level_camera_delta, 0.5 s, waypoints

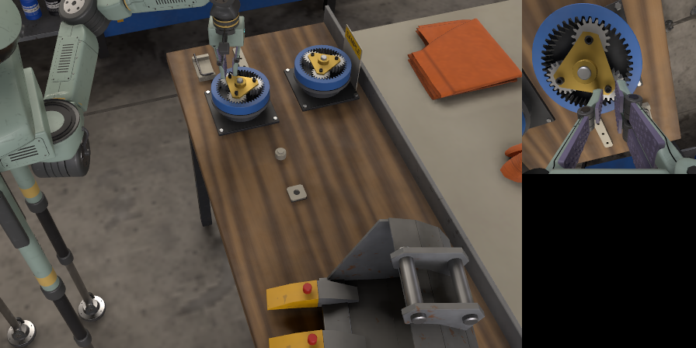R -84 1071 1186, 1 100 0, -100 1 5, 16. Base. Camera 1181, 0 79 62, 100 0 0

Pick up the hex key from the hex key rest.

R420510570506473459497
